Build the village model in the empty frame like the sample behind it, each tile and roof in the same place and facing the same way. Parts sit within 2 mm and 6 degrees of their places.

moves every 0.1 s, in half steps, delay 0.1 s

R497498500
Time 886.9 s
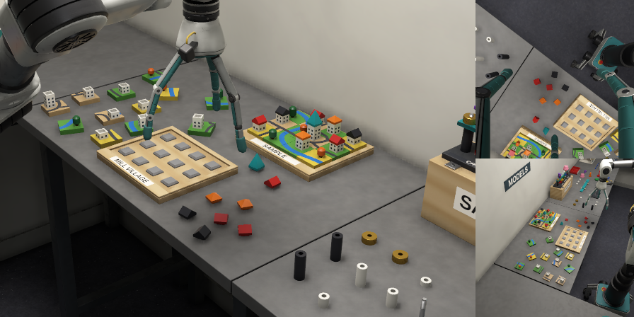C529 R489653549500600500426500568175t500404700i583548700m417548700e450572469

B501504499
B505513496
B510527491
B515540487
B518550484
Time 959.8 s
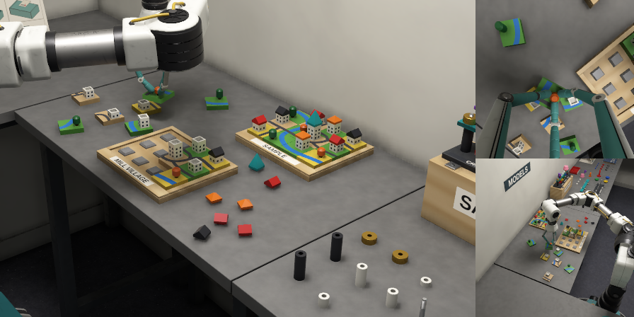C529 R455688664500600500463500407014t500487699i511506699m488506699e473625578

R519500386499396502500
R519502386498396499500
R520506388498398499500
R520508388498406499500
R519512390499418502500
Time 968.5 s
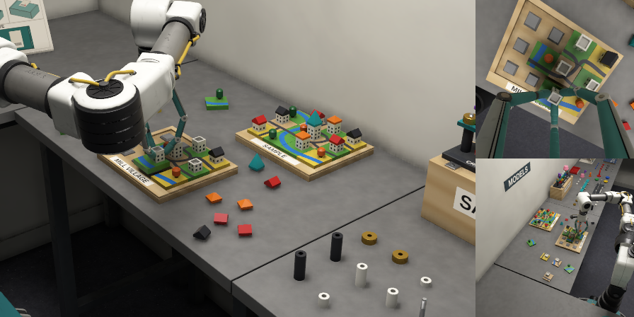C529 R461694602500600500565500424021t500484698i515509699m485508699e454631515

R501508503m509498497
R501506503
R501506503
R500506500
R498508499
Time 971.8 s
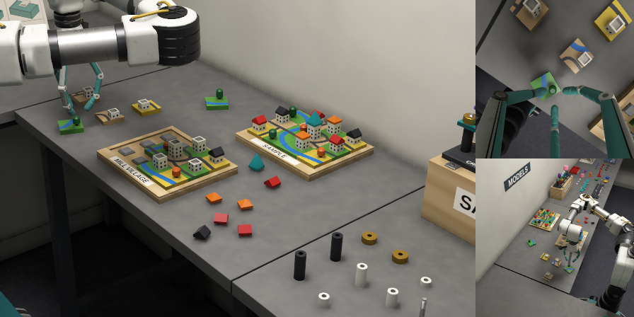C529 R407696655501600499575499434035t500476699i521512700m480512699e471628596

hold
hold
R498512499
R497526501
R497530501
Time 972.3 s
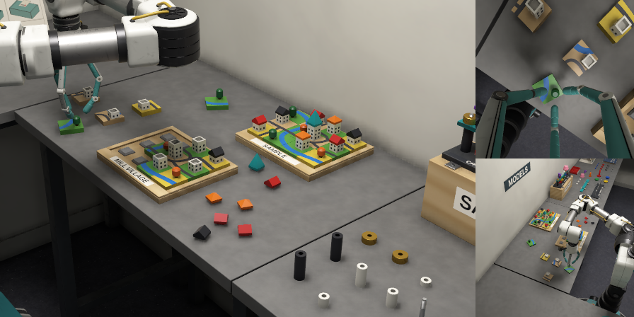C529 R406698656500600500575500434035t500476699i521512700m480512699e471629596

R497522501
hold
hold
hold
hold
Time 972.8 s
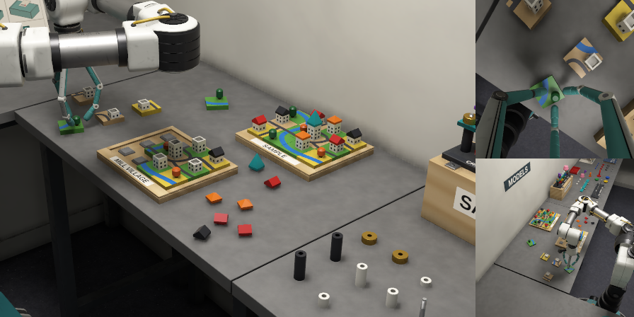C529 R406702656500600500576500434035t500476699i521512700m480512699e471631596

Rt500505500i495497500m504498500
Rt500511500i490494500m509495500
Rt500503499i496497499m504498499
Rt500507498i490494497m510494497
Rt500503500i497498500m502499500
Rt500501500i498499500m501500500
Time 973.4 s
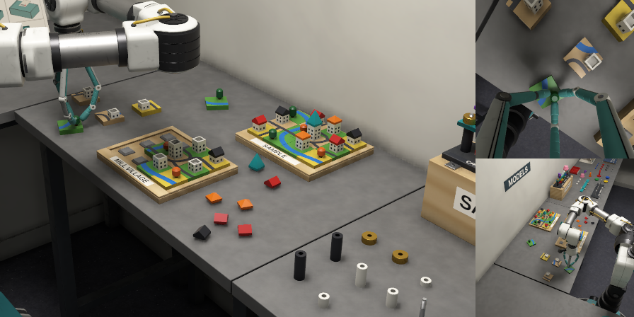C529 R406701656500600500575500434016t500486699i512507699m487507699e471631596

Rt500503499i494497498m506497498
R497500501t500505498i491495496m508495497
R498496499t500507498i491495497m509495497
R499488497
R504480493500506500500
R511472486500516500500
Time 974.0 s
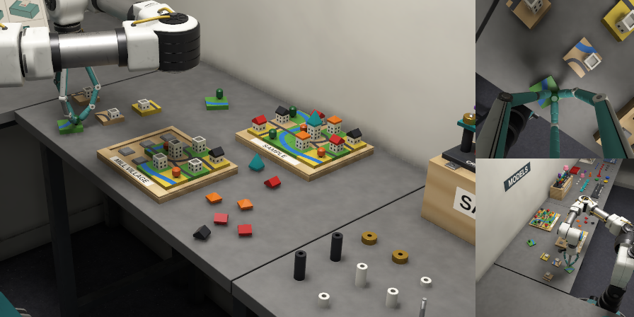C529 R406701655500600500575500434014t500486698i511506699m488506698e471631596

R519466476500534500500
R527464467500550500500
R533468459500568500500
R536472454500584500500
R540476452498596499500e508484416
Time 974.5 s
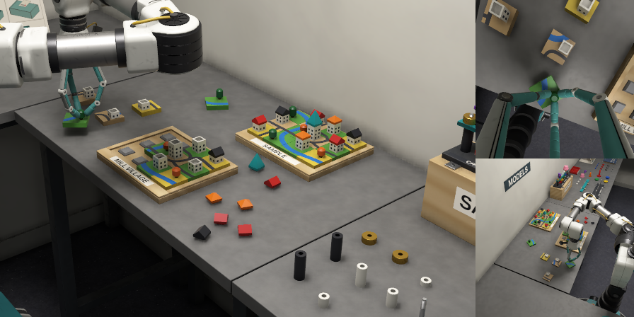C529 R413694648500600500544500410014t500486698i511506699m488506698e473627584

R540478452498600499500e504482414
R540480452498602499500e501484412
R540482452498602499500
R539484451498602499500
R539488451498602499500
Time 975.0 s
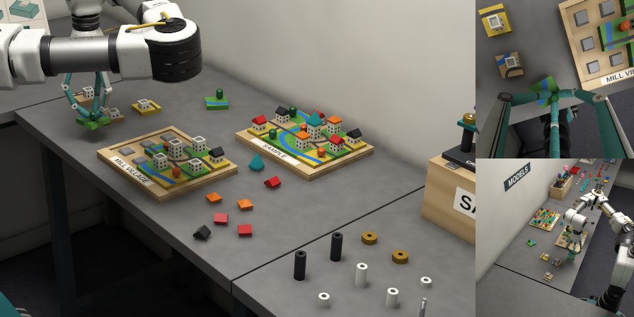C529 R422690637500600500471500404014t500486698i511506699m488506698e473624566

R540488452498602499500
R541490450498602499500
R541490450498602499500e482500408
R541492450499602497500e479498406
R541496450499602497500e475500409
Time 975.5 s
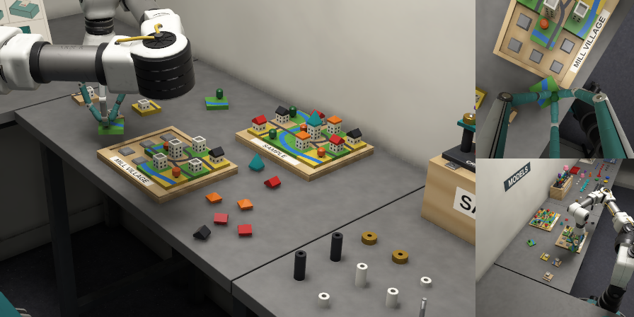C529 R432688627500600500413499451014t500486698i511506699m488506698e470624548

R540498449498602499500
R541502450498596499500
R540506452500588500500
R538512455501572498500
R531516460501554498500
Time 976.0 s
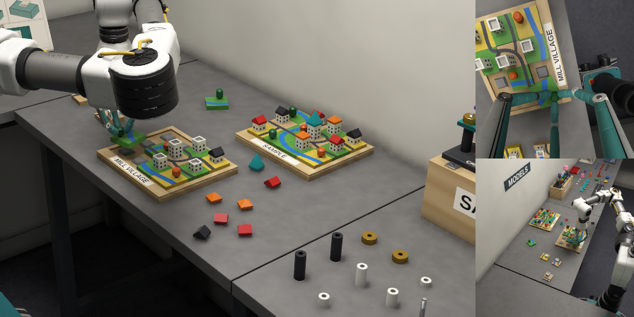C529 R441690616500600500402500518014t500486698i511506699m488506698e464626531

R522520471498534499500
R513520482498518499500
R507516492
hold
hold
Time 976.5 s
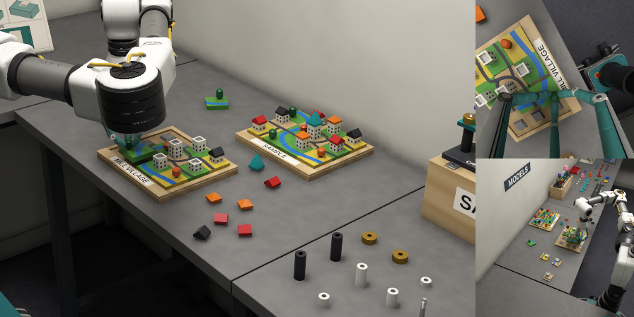C529 R445694612500600499406500533014t500486698i511506699m488506698e461628526

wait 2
R499500502
R502504501
R502508501
R500508500i490496496m509497497
R499506502
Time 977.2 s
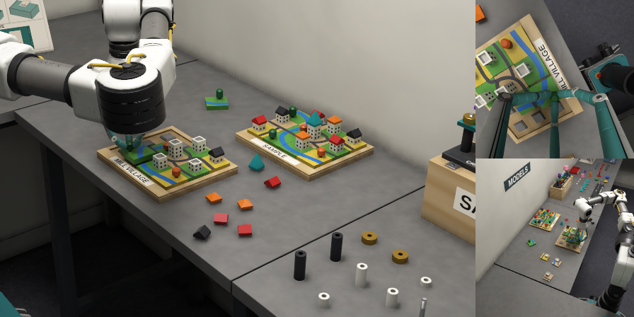C529 R445695612500600499406500533014t500486698i511506699m488506698e461628526

R501506503
R501506503
R500508500
R498510499
R498510499
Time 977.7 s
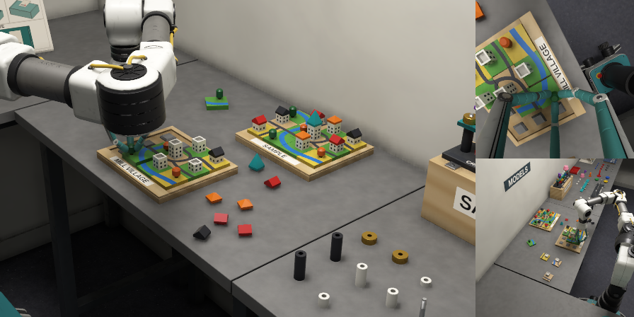C529 R446697612500600499406500533014t500487698i511507698m489507698e461629526

R498506499
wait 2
R497498501t500504499i493496498m506497498
R497496501t500501499i498499499m502499499
Rt500499500i501500500m499500500
R497492501t500499500i501501500m499501500
R497480501t500498500i501501500m499501500
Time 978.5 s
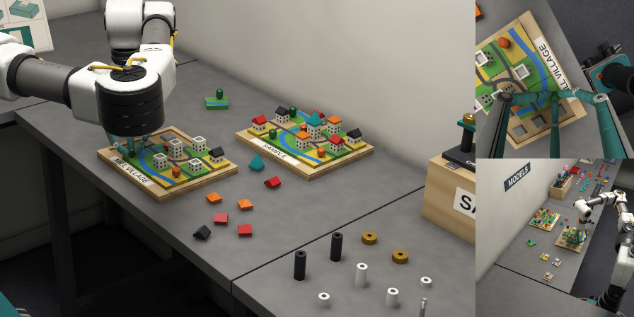C529 R446698612500600499406500533016t500485698i512507699m487507698e461629525

R495466504t500498500i502501500m498501500
R487456525500496500500t500494500i506503500m495503500
R478452552500492500500t500494501i506503501m494503501e528480554
R469460584500486500500t500495501i505503501e542474590
R461470605500482500500t500497501m497501501
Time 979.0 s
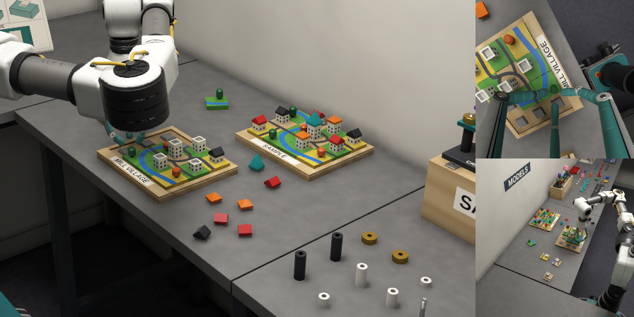C529 R444691617500600500405500530030t500479699i518511699m482511699e465625534

R455484620500476500500i502501500
R453492623500472500500m499501500
R452502625502468501500
R453508623502468501500e514496636
R454516621502470501500e506498631
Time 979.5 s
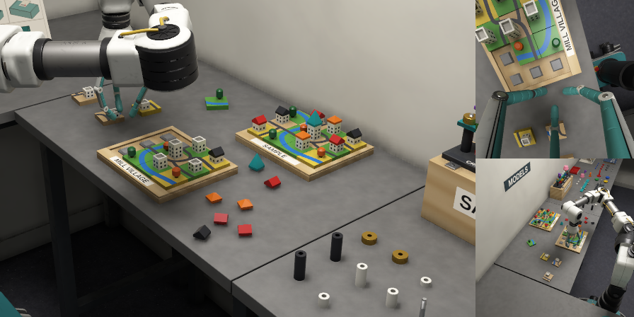C529 R435688642500600499401500511034t500477700i521512700m480512699e473622566

R455522620501474498500
R460530607503480499500
R463536590503486499500
R475538562502492501500
R483534536
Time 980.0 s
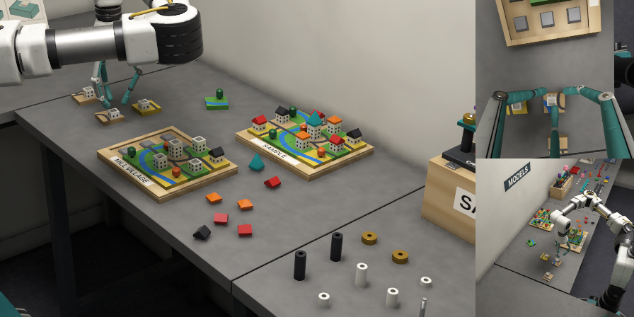C529 R427695666500600499400500495034t500477700i521512700m480512699e472624591

R493524517
R496510507
hold
hold
hold
R498510499
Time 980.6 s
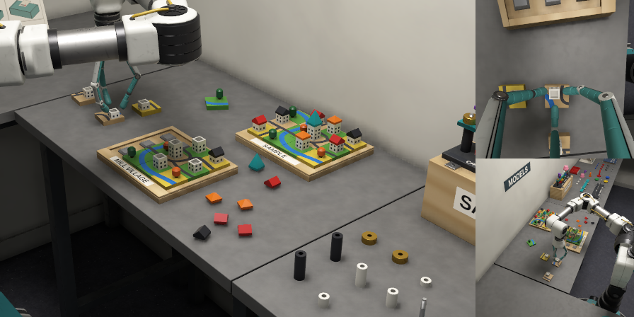C529 R426699669499600500400499494034t500477700i521512700m480512699e471626593

R497522501
R497526501
R497518501
R497508501
hold
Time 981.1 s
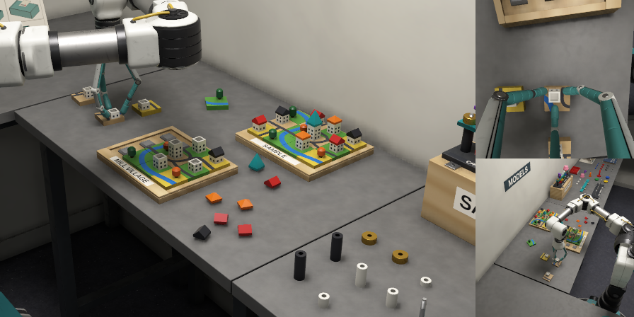C529 R426703669499600500400499494034t500477700i521512700m480512699e471628593

hold
hold
Rt500503500i498498500m502499500
Rt500505500i496497500m504497500
Rt500505500i496497500
Rt500505500i495498500m504498500
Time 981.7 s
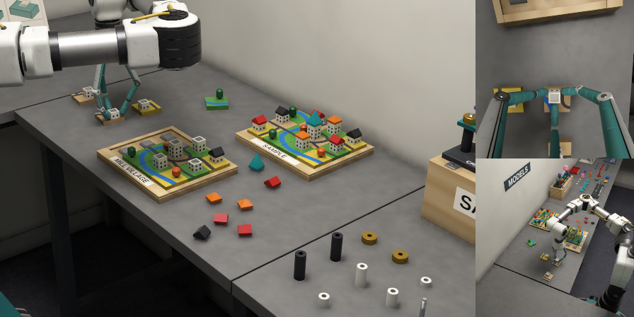C529 R426703669499600500400499494026t500481700i517510700m483510699e471628593

Rt500501500i495498500m504498500
Rt500503499i496497498m503498499
Rt500507497i492493496m507496497
Rt500506498i494495497m505497498
R498496499t500504499i495495498m503499499
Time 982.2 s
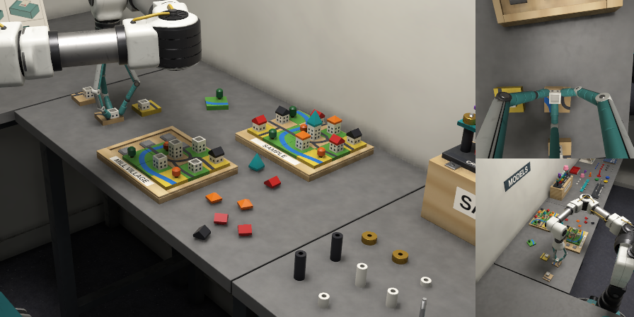C529 R426703669499600500400499494021t500483699i515510699m486508699e471628593

R501488498
R506478494501498498500
R515466486501490498500
R528458477500478500500
R545454467500462500500
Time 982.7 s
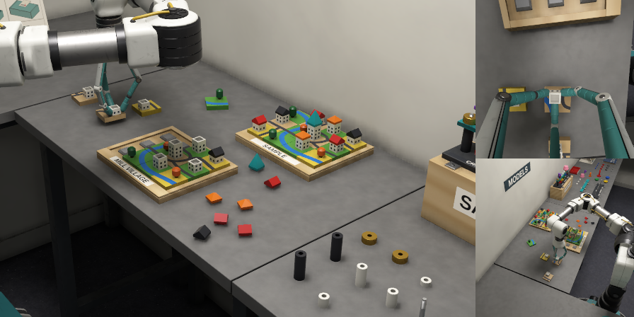C529 R429698667500600500401500489022t500483699i516509699m486508699e472626590

R558456458500446500500
R566460451500430500500e507484418
R568464448498416499500
R571468447498410499500t500505499i495494498
R571472447500406500500i495493498m504498499
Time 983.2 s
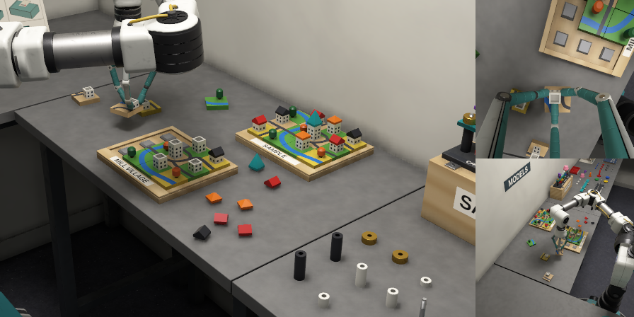C529 R443690657500600500419500441022t500483699i516509699m486508699e473623574

R574476446500406500500t500506498i494493497m505497498
R575482444500406500500t500507498i493493497
R573488443499406497500
R574492446499406497500
R572500445500414500500
